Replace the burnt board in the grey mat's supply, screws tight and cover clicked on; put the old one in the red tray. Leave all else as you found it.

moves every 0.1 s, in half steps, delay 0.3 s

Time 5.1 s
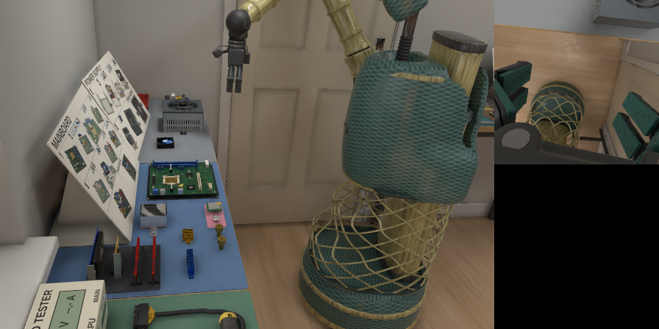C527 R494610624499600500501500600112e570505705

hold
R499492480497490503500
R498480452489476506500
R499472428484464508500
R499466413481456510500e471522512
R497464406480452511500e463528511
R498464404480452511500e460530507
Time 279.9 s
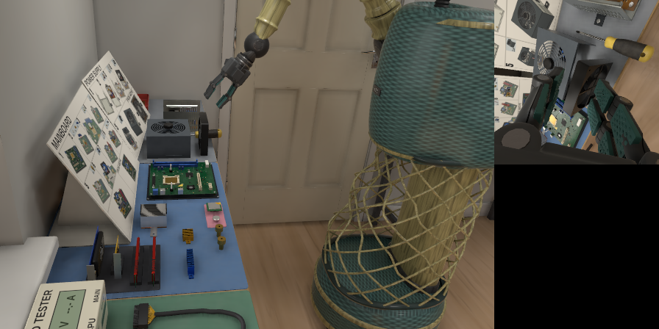C527 R478614599447582479581557515045e565465639

R476506469522504451500e455556451
R479508476517502457500e448556474
R486504488510500471500
R496502494505500487500
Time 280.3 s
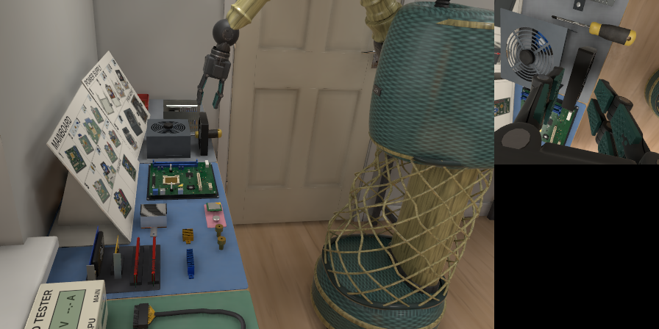C527 R472614591483598493597518517045e564470620

hold
hold
hold
hold
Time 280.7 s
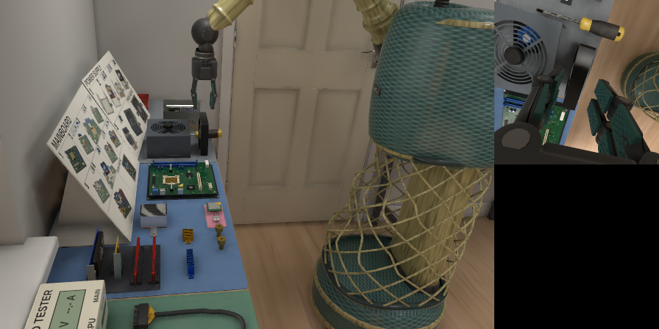C527 R470615589500600500598500518045e556479616

hold
R500502500
hold
hold
hold
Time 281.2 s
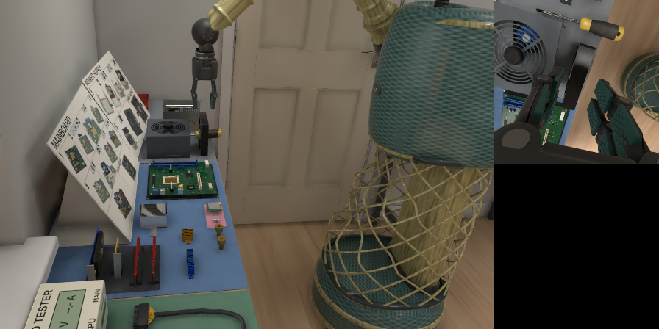C527 R470615589500600500598500518045e557479616

R501502498
R501520498
R501542498
R501550498
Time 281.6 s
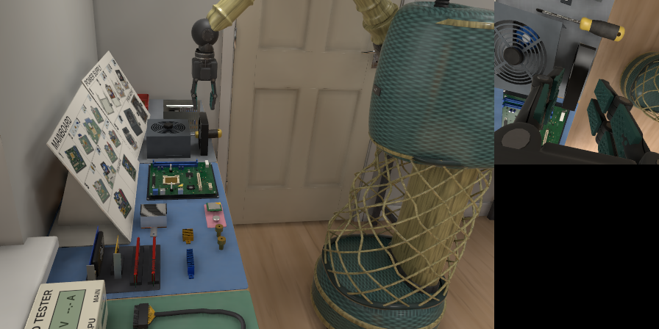C527 R470615589500600500598500518045e556479616

R501548498
R503542499
R503538499
R500522500
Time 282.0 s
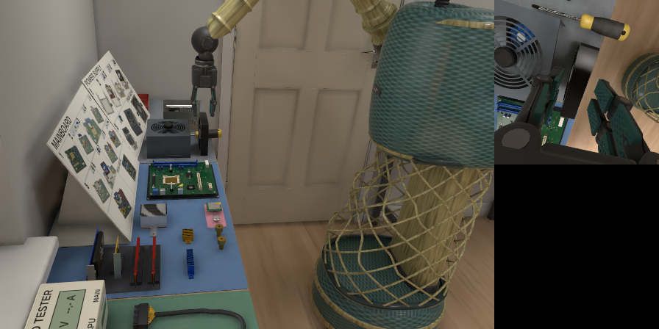C527 R470623588500600500598500518045e553483615

hold
hold
R500498500500500500460
R500500500500500500460
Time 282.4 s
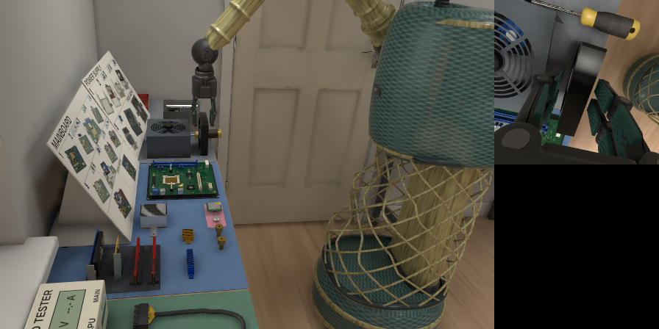C527 R470630588500600500598500518045e550487613

R500502500500500500460
R501500498500500500476
hold
hold
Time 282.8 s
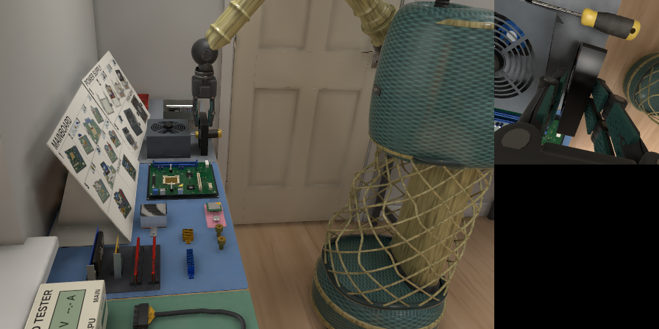C527 R470630588500600500598500518024e550487613

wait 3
R502474501
R500446500
R500418500e532458517
R501408503499500502500
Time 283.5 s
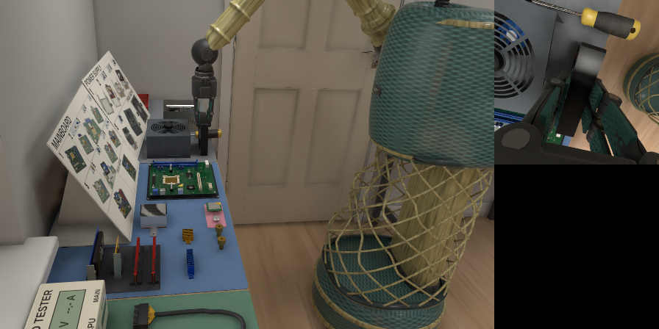C527 R470630588500600500598500518024e550487613

R501406513499500508500
R501414529497500518500
R504446554492500536500
R505480578486500550500
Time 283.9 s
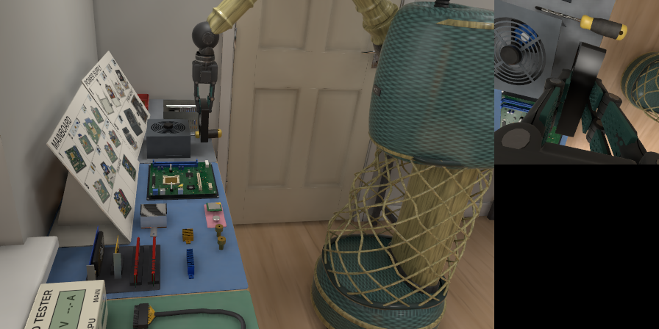C527 R470615588499600500598501518024e557478616

R504502586486498555500
R503512583488498556500
R501518578491500555500
R496524572491502555500
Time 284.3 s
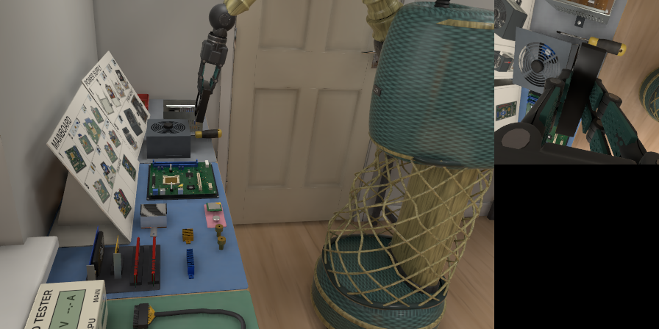C527 R470603599474596494595526517024e569465625

R494528569491502553500e458522554
R491536565493502553500
R484542560493502553500
R479546556493504553500
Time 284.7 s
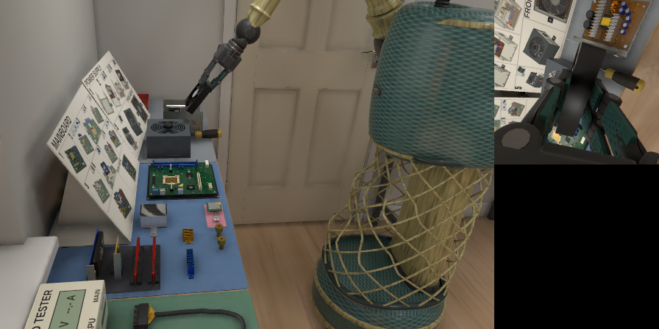C527 R470606616438577486576564513024e569461641

R473552556493504555500e390610526
R470556553494504558500
R467558549493504555500
R464558546492504551500
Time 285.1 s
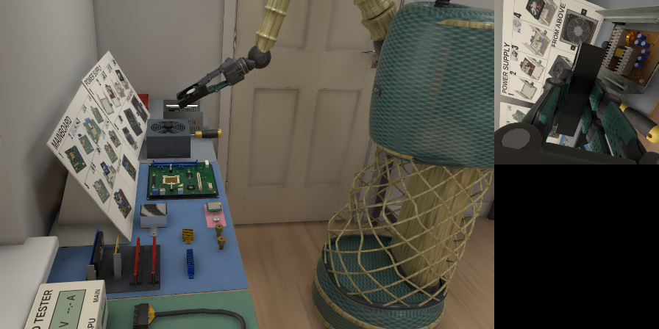C527 R466614630413546483546589507024e553474651

R476554533495502534500
R489548515498500516500e460580503
R499528502500500506500
hold
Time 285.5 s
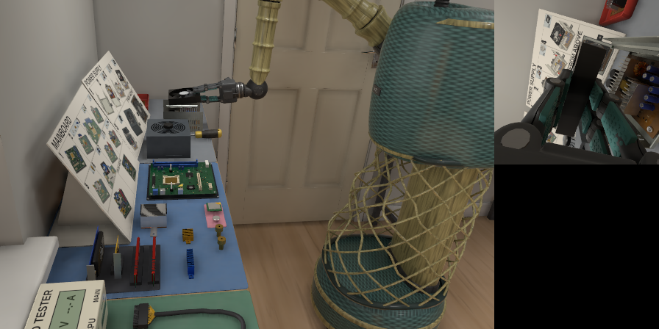C527 R459626641402508485508600501024e531502657

hold
R501514503500498500500
R502526501500494500500
R502530501
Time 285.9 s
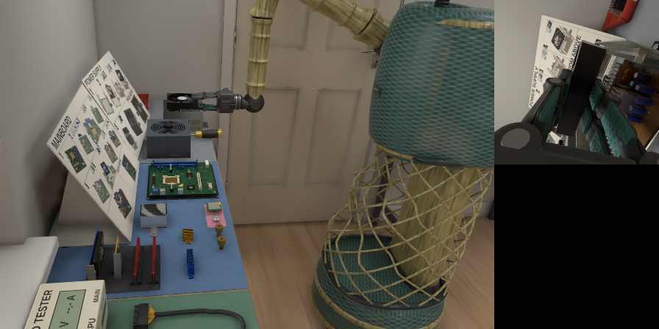C527 R457632642401500485500600500024e526513658

R500524500
R501514498
hold
hold
